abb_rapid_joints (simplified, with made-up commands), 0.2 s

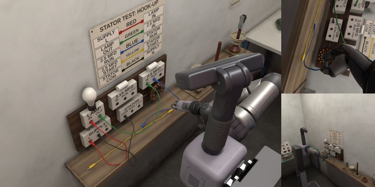R joints 26 104 112 138 -27 40 -118, 410 -314 127, 57 -50 -65, 74 65 15, 8, tips 15 25 91, 15 54 91, 5 36 63, -8 34 56. Torso joints 822. Base. Camera -167 515 1181, 52 -50 -70, -70 -71 -1
MoveAbsJ [25.9,104.5,112.3,138.0,-27.3,39.9,-118.1], v10, fine, tool0;
g_MoveTo 8.0;
Set_thumb [14.5,24.7,90.6];
Set_index [14.7,54.3,91.5];
Set_middle [5.4,36.2,62.6];
Set_ring [-8.2,33.9,55.8];
Set_torso [822.0];
Set_base [0.0,0.0,0.0];

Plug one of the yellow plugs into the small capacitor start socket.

MoveAbsJ [25.2,89.5,113.4,133.8,-12.5,59.6,-127.8], v300, fine, tool0;
g_MoveTo 7.8;
Set_thumb [14.6,24.6,90.6];
Set_index [15.0,54.4,92.2];
Set_middle [5.4,36.2,62.7];
Set_ring [-8.2,33.9,55.9];
